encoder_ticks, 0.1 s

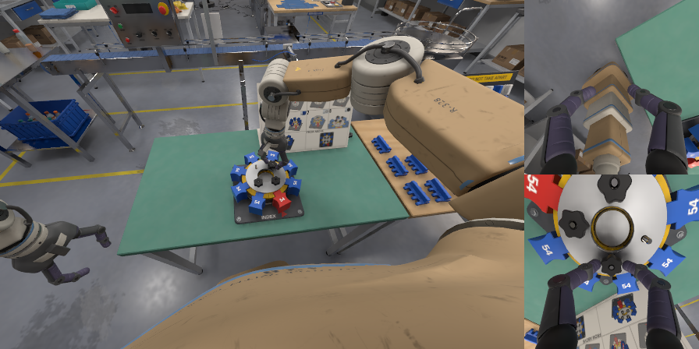R joints 93 10 -112 64 -72 11 106, 468 -179 113, 0 0 -100, 77 64 0, 32, tips 0 -24 146, 0 24 146. L joints 107 58 -117 130 -75 -1 -55, 289 347 152, 0 0 -100, 83 -56 0, 47, tips 0 32 146, 0 -32 146. Torso joints 580. Base. Head -17 54. Camera 87 -20 620, 55 -17 -82, -30 -95 0
3102,2161,778,2775,1233,2174,3253,32,0,-24,146,0,24,146,3269,2713,718,3526,1196,2031,1422,47,0,32,146,0,-32,146,580,0,0,2048,1852,2667

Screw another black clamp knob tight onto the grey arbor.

3122,2154,730,2789,1268,2205,3020,41,0,-28,146,0,29,146,3269,2713,718,3526,1196,2031,1422,48,0,32,146,0,-32,146,580,0,0,2048,1853,2667
